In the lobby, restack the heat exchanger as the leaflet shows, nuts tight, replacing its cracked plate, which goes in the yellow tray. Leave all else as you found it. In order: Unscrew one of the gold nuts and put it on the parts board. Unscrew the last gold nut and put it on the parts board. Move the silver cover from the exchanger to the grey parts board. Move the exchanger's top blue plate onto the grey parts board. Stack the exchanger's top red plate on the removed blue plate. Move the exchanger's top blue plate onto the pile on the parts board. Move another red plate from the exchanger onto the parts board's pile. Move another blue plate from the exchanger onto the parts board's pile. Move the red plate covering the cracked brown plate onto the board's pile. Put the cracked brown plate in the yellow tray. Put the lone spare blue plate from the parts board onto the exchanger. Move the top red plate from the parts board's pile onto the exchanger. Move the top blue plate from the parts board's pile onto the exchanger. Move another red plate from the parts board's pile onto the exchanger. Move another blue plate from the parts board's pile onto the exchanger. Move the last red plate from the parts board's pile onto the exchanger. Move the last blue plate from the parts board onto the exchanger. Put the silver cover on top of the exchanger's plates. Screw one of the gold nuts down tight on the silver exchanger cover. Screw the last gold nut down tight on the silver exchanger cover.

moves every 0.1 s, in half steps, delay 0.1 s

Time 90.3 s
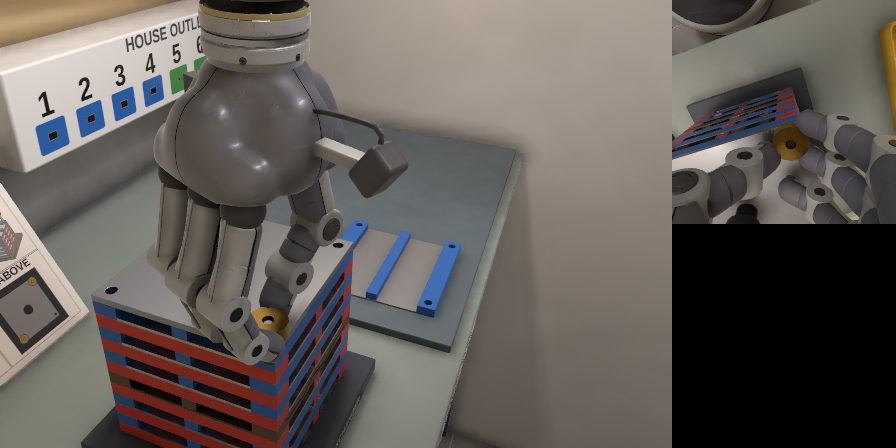C531 R491565334499600501448500415013t500485673i530519678m500522678r470507674e580456357

R517500483498394496500
R521500486498396496500
R523500490500396496500
R522502496500396496500
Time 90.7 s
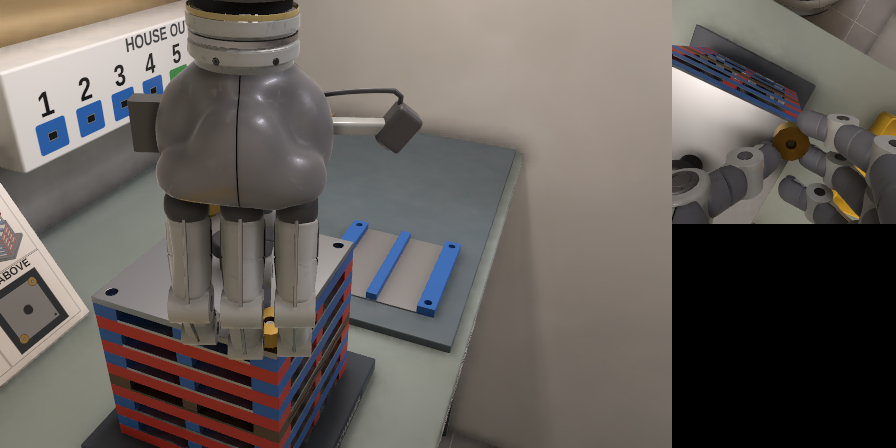C531 R490565332499600500525500403013t500485674i530519678m500522678r470507674e578459364

R522502502500396496500t500516492m500484495
R521500508500400498500t500512494i500491497m500488496
R519500512502418498500t500504498i500497499m500496499e502512528
R517502516502444498500t500499500i500501500m500501500r500501500
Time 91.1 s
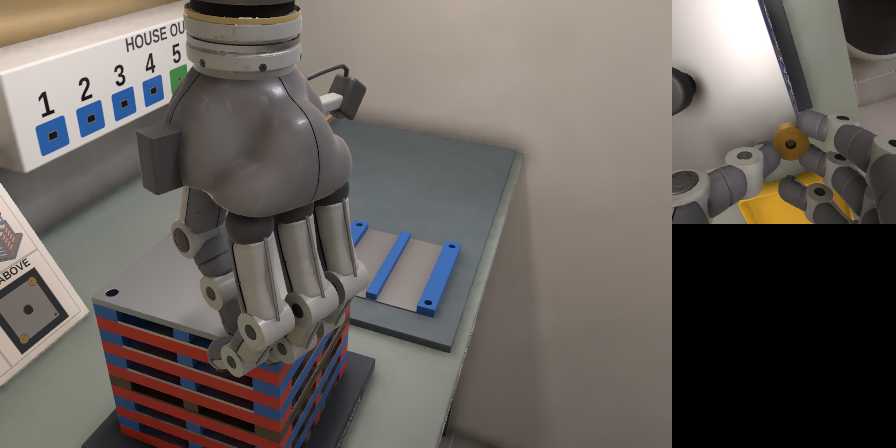C531 R491565329499600499583501444014t500484674i530519678m500522679r470507674e576463370

R514502519502490498500t500499500i500502500m500502500r500502500
R512502521502538498500t500498500i500504500m500503500r500504500
R509502513500572498500t500498499i500505500m500502499r500505500
R508500505500594498500t500489500i500510500m500506499r500516503
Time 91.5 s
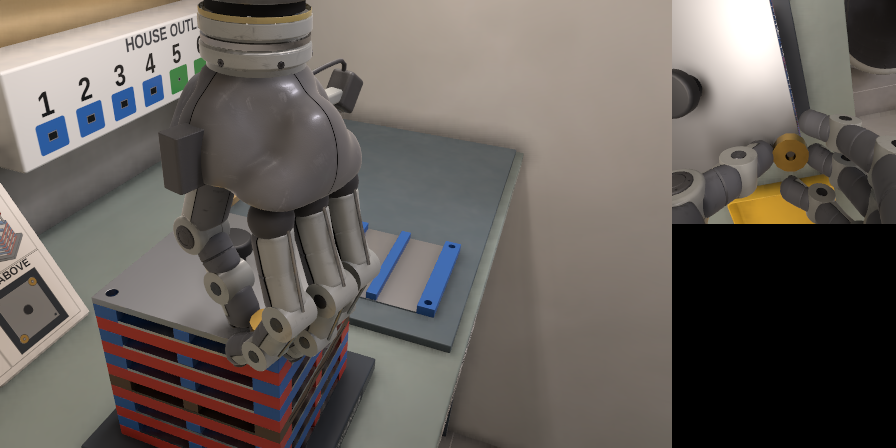C531 R492566332500600500570500428026t500479675i530522678m500529679r470510674e578462368

R504500500500602500500t500487500i500508500m500506498r500517503
R502498500500602500500t500488501m500505499r500515503
R502498500500602500500t500494501m500499500r500509502
R504500500500604500500t500499501m500497500e506488474
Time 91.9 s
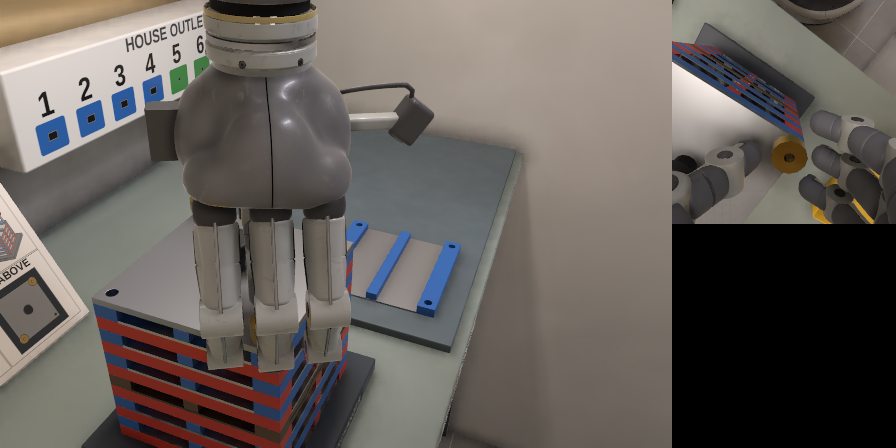C531 R493565332500600500498500400043t500468675i530530678m500534678r470527677e579458361

R504500498500602500500t500500501r500503501
R502500498500602500500m500498500
R502498498502602500500
R502500498500602500500
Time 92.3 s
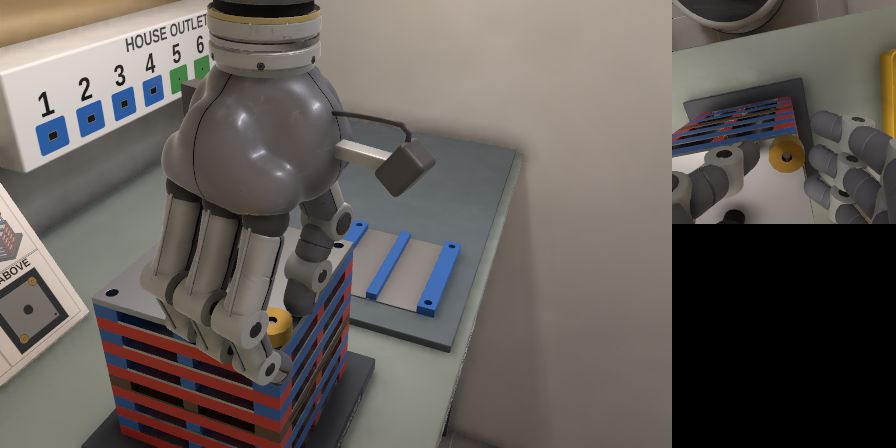C531 R493566332500600500427500431040t500468676i530530678m500531678r470530678e580455355

R502500498500602500500
R502500498500602500500
R500498498500602500500
R500498498500602500500e501496486
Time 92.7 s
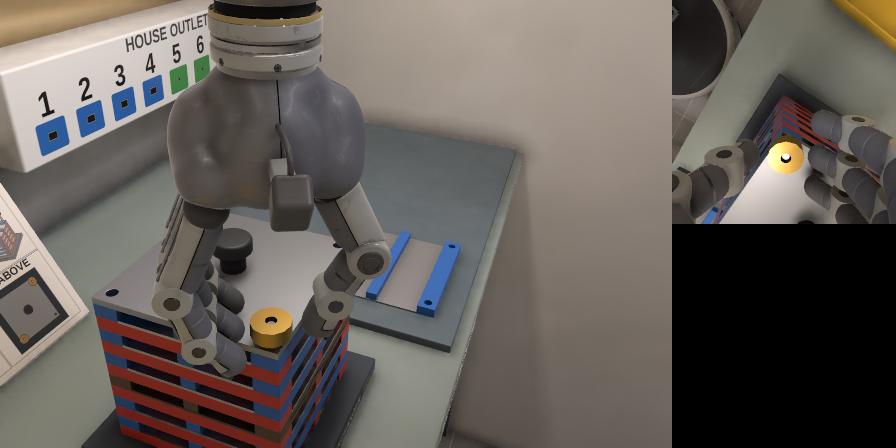C531 R494565331500600500400500504040t500468676i530530678m500530678r470530678e581454350

R498500498500602500500
R498500498500602500500
R498500498500602500500
R498500498500602502500
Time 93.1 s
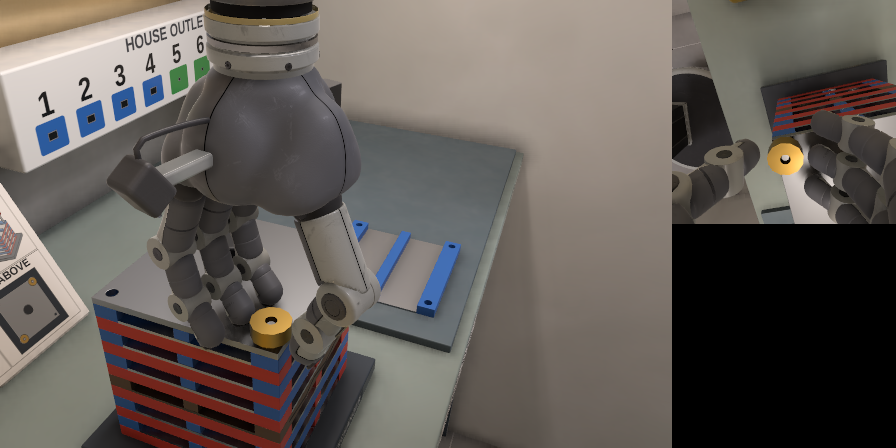C531 R493565331501600500433501574040t500468676i530530678m500530678r470530678e581453346

R498500500500600502500
R500500500500598500500
R498498500500598500500
R498498500500598500500
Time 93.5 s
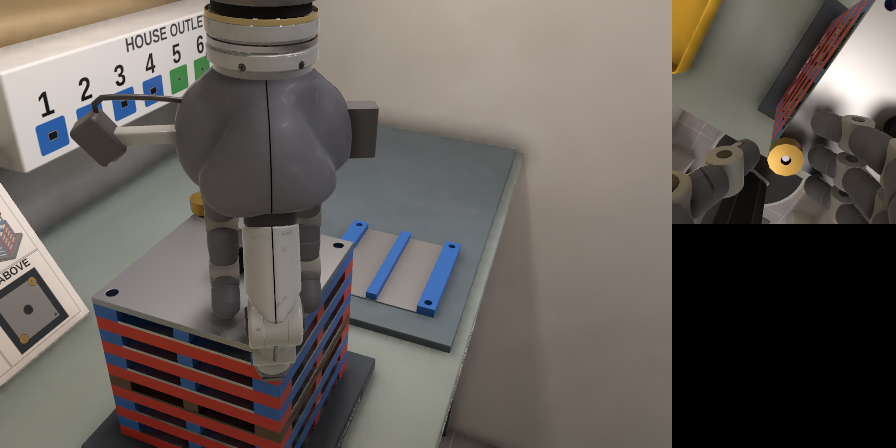C531 R493566331500600499494501600040t500468676i530530678m500530678r470530678e581452343

R498500500502598500500
R498500500502598500500
R498500502500598500500e499500494
R500500502500600500500t500502500i500499500m500499500r500499500
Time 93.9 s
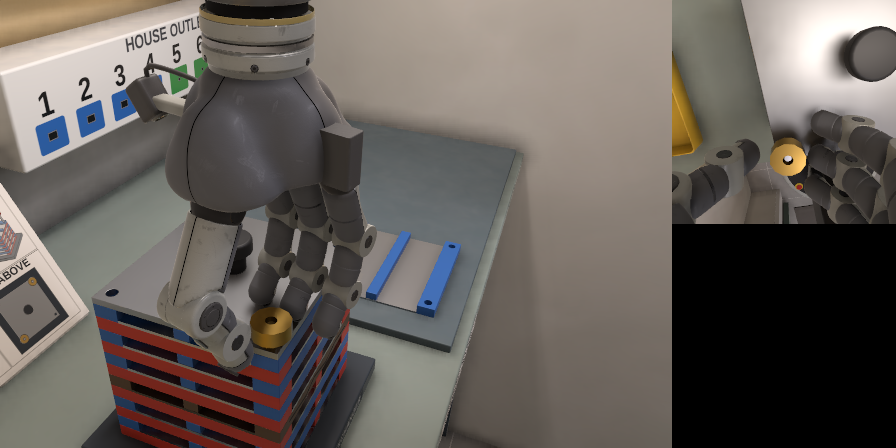C531 R492565331500600500571500570040t500468676i530530678m500530678r470530678e581452339

R500500504500586500500t500510500i500490500m500490500r500490500
R500500500500566500500t500504499i500498500m500498500r500498500
R500500500500540500500t500501500m500499500
Rt500505500i500495500r500495500
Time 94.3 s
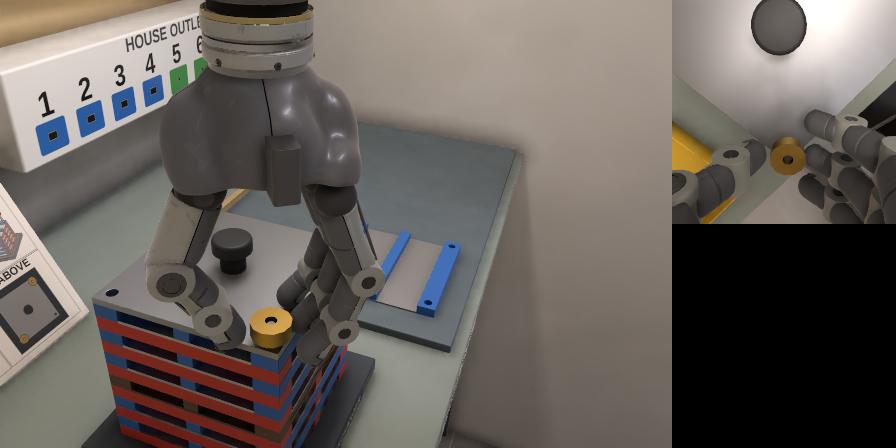C531 R492566331500600500596500527031t500473676i530525678m500527678r470525678e581452337

R500500500500502500500t500504500i500495500r500495500
Rt500505500
Rt500502499m500498499r500499499
Rt500510496i500495498m500493498r500495498
R500500500500482500500t500518493i500491497m500489497r500491497
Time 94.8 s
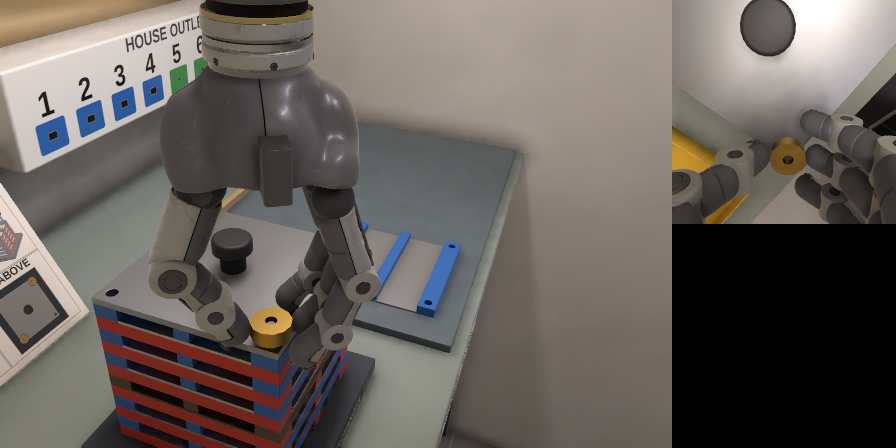C531 R492566331500600500597500525028t500477676i530521678m500528678r470521678e581452337

R500498498500460500500i500492497
R502498498500434500500t500515495m500489498
R506498499500410500500t500513495i500498500m500488497
R506498499500402500500m500487497r500499500
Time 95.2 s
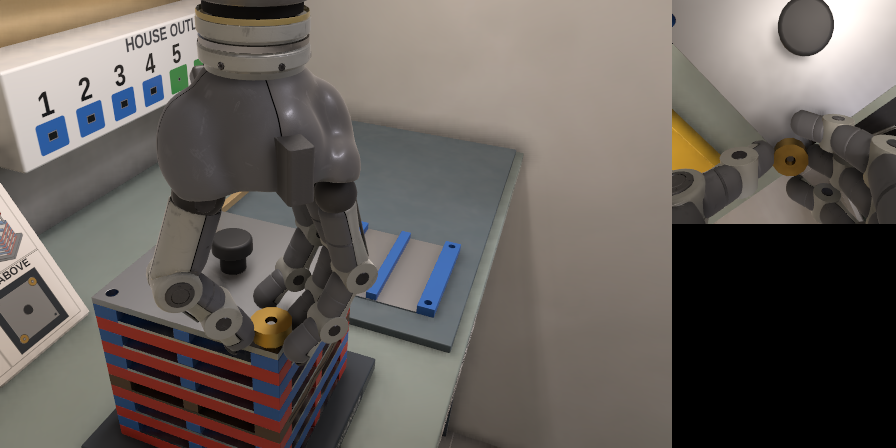C531 R492566331500600500586500552024t500481674i530513675m500528678r470513675e580452338

R506498501500400500500t500512496
R506498503500400500500
R506498503500402500500
R504498504500402500500m500488497e502502522
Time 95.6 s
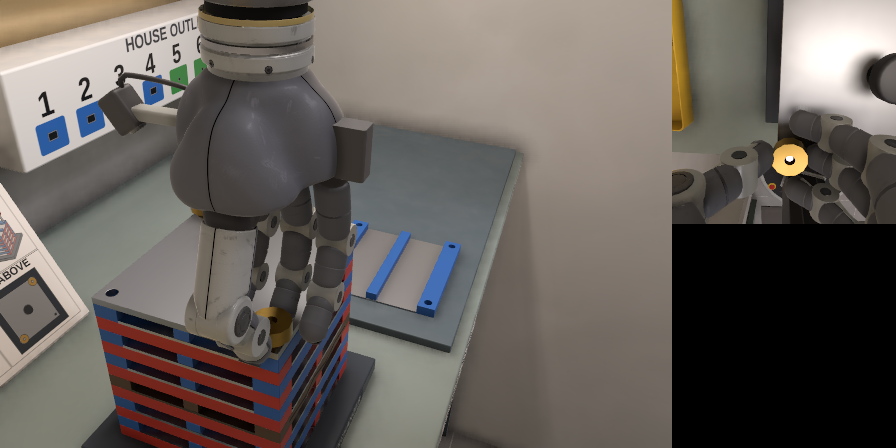C531 R493565330500600500526500596024t500480675i530513675m500527678r470512675e581452341

R504500504500400500500i500499500
R503500506498400500500
R501500506500398500500t500512496r500500501
R501500506500396500500t500511496i500501500
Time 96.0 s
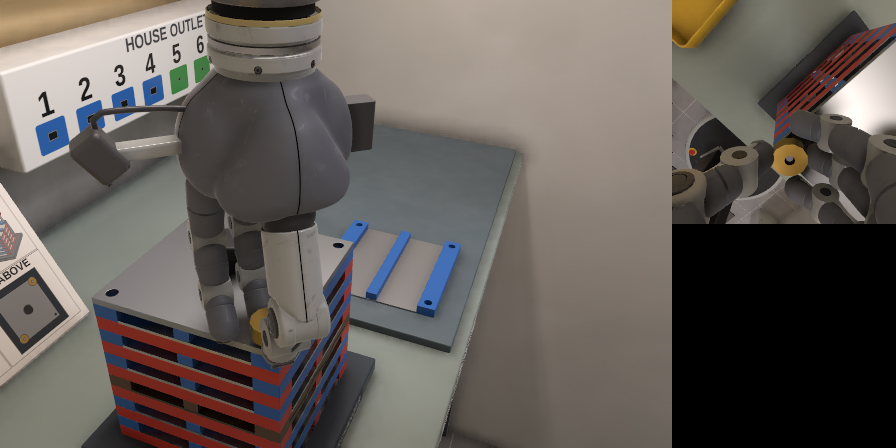C531 R494565330500600500444500583024t500480675i530512675m500527678r470512675e581453345

R499500506500396500500m500489497
R499500508500396500500t500509497i500502501r500501501
R497500508500396500500t500508497m500490498
R495500506500396500500i500502501m500491498r500502500
